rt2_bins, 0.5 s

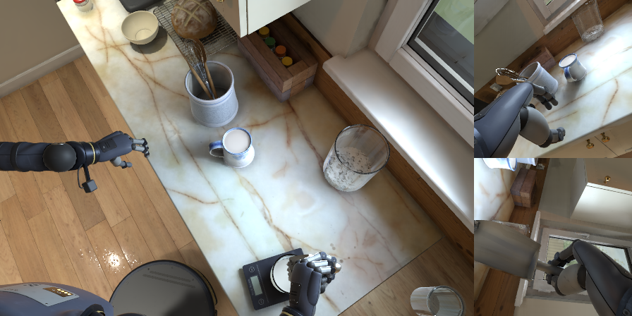R 300 -577 325, 50 -76 -42, 87 43 25, 0, tips 15 42 122, 24 52 125, 7 47 123, -10 43 56, -22 42 51. L 499 -9 184, 11 -15 -98, -73 66 -19, 42, tips 15 -18 124, 24 -75 125, 6 -75 125, -10 -41 66, -21 -39 60. Camera 218 -422 1102, 35 12 -93, 21 -98 -5

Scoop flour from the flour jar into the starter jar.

0 125 168 136 67 115 191 255 128 128 128 128 128 128 128 128 128 128 128 128 128 128 128 128 128 128 128 128 128 143 128 128 128 128 128 128 128 128 128 128 128 128 128 128 128
